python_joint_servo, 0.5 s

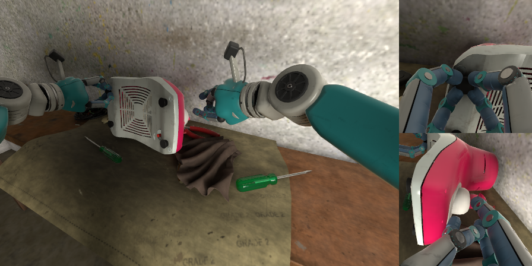R joints 47 -8 -38 60 58 -31 99, 521 211 157, 35 87 -34, 57 -49 -66, 0, tips 0 20 112, 18 0 130, 0 25 131, -18 0 130. L joints 3 14 32 98 63 -44 97, 512 497 143, 98 -8 -20, 12 -55 83, 13, tips 0 13 118, 14 0 120, 0 -13 119, -12 0 118. Torso joints 432. Head 26 31. Camera 154 40 327, 77 37 -52, 44 -90 0
right.servo_j([0.827, -0.135, -0.657, 1.045, 1.009, -0.549, 1.726])
right.gripper.move(0.000)
right.move_thumb(0.000, 0.020, 0.112)
right.move_index(0.018, 0.000, 0.130)
right.move_middle(0.000, 0.025, 0.131)
right.move_ring(-0.018, 0.000, 0.130)
left.servo_j([0.056, 0.241, 0.564, 1.714, 1.106, -0.769, 1.695])
left.gripper.move(0.013)
left.move_thumb(0.000, 0.013, 0.118)
left.move_index(0.014, 0.000, 0.120)
left.move_middle(0.000, -0.013, 0.119)
left.move_ring(-0.012, 0.000, 0.118)
torso.move(0.432)
head.move(0.454, 0.550)

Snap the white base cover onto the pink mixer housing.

right.servo_j([0.827, -0.135, -0.657, 1.045, 1.010, -0.549, 1.726])
right.move_thumb(0.000, 0.022, 0.111)
right.move_middle(0.000, 0.021, 0.130)
left.servo_j([0.046, 0.234, 0.565, 1.728, 1.110, -0.777, 1.711])
left.gripper.move(0.000)
left.move_thumb(0.000, -0.008, 0.103)
left.move_index(-0.021, -0.002, 0.089)
left.move_middle(0.000, 0.021, 0.089)
left.move_ring(0.020, -0.002, 0.090)
